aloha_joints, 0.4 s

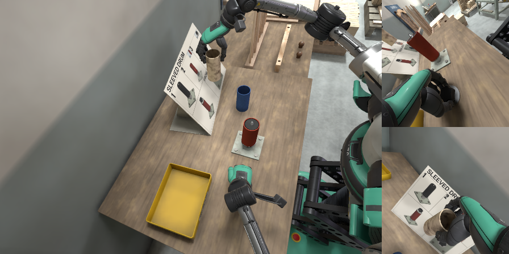R joints 116 43 -74 81 -96 81 -161, 633 -181 267, -1 1 -100, 94 34 0, 48, tips 16 14 125, 21 78 126, 4 76 125, -12 70 122, -28 72 109. L joints 92 77 -85 128 104 -54 -34, 404 157 28, 1 0 -100, -20 98 0, 35, tips 15 -23 124, 21 -73 125, 4 -73 125, -12 -68 121, -28 -70 109. Torso joints 168. Base. Camera 382 411 775, 33 -46 -82, -90 -40 -14
[1.605, 1.343, -1.481, 2.237, 1.809, -0.951, -0.588, 0.36, 0.015, -0.023, 0.124, 0.021, -0.073, 0.125, 0.004, -0.073, 0.125, -0.012, -0.068, 0.121, -0.028, -0.070, 0.109, 2.021, 0.753, -1.290, 1.414, -1.678, 1.414, -2.806, 0.50, 0.016, 0.014, 0.125, 0.021, 0.078, 0.126, 0.004, 0.076, 0.125, -0.012, 0.070, 0.122, -0.028, 0.072, 0.109, 0.168, 0.000, 0.000, 0.000]

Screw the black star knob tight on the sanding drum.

[1.676, 1.375, -1.417, 2.323, 1.728, -0.980, -0.267, 0.21, 0.018, -0.050, 0.115, 0.021, -0.055, 0.121, 0.005, -0.063, 0.122, -0.013, -0.068, 0.121, -0.028, -0.069, 0.109, 2.021, 0.753, -1.290, 1.414, -1.678, 1.414, -2.806, 0.34, 0.018, 0.037, 0.120, 0.020, 0.064, 0.124, 0.005, 0.067, 0.123, -0.012, 0.070, 0.122, -0.028, 0.072, 0.109, 0.168, 0.000, 0.000, 0.000]
